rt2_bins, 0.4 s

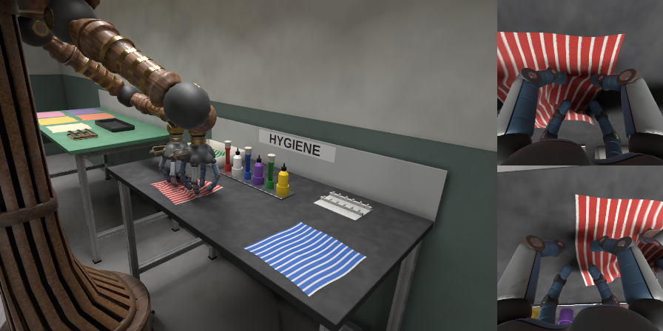R 438 -315 45, 0 1 -100, 75 66 0, 58, tips 0 -39 179, 39 0 179, 0 39 179, -39 0 179. L 449 -142 18, 0 0 -100, -66 75 0, 62, tips 0 41 178, 46 0 177, 1 -40 178, -42 -1 178. Base. Camera -206 -1243 529, 66 67 -33, 72 -70 2

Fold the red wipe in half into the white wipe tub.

0 128 128 128 128 128 128 182 128 129 128 127 128 128 128 128 128 128 128 128 128 128 128 128 128 128 224 128 118 125 115 128 124 128 140 124 140 128 124 128 128 128
